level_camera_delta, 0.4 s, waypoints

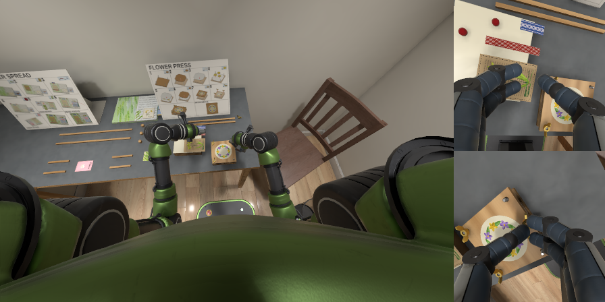R 53 699 341, -11 97 23, 89 20 -41, 0, tips 0 -8 145, 12 6 147, -12 6 147. L -152 640 380, 8 89 44, 98 -16 14, 18, tips 0 18 146, 12 -17 146, -12 -17 147. Base. Camera 781, 0 91 41, 100 0 0

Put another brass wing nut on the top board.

R493508440479473486500t500508497i500494498m500492496 L500500500500500500499t500500500i500500501m500500500 B500500500
